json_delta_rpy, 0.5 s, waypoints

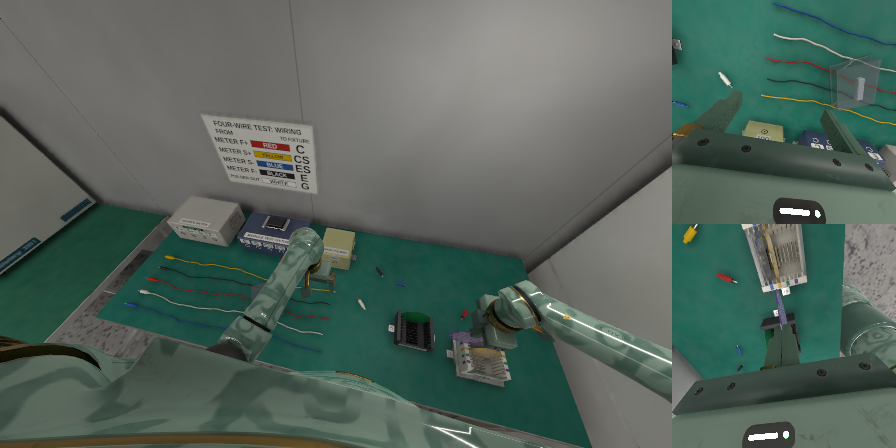R 341 -312 220, 1 0 -100, -100 -1 -1, 0. L 380 158 215, 0 0 -100, 0 100 0, 110. Base. Camera 88 17 870, 64 15 -76, 22 -97 0

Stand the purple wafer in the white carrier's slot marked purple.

{"right": {"position": {"x": -33.2, "y": -91.6, "z": -32.7}, "rotation": {"roll": -0.1, "pitch": 0.1, "yaw": 0.0}}, "left": {"position": {"x": 0.0, "y": 0.2, "z": 0.0}}, "base": {"forward": 0.1, "left": 0.0, "turn_left": 0.0}}
